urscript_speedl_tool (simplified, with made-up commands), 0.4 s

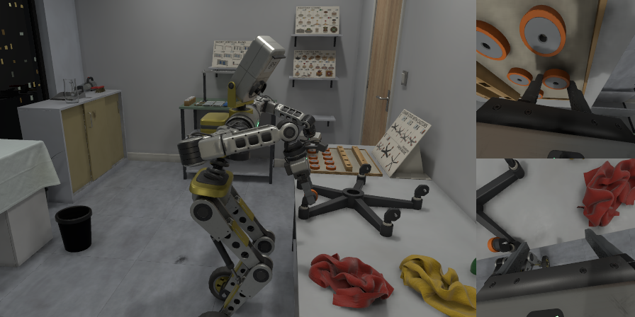R 225 451 1056, 37 93 -5, -14 0 -99, 110. L 423 598 2007, 25 87 42, -87 1 50, 49. Base. Camera 634, 0 31 95, 100 0 0

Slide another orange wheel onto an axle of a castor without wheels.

right: speedl(in_tool([0.000, 0.000, 0.000, 0.00, 0.00, 0.00]), a=5)
right: rq_move(0)
left: speedl(in_tool([0.116, -0.048, -0.174, 0.05, 0.67, -0.19]), a=5)
left: rq_move(164)
set_base([0.000, 0.000, 0.000])
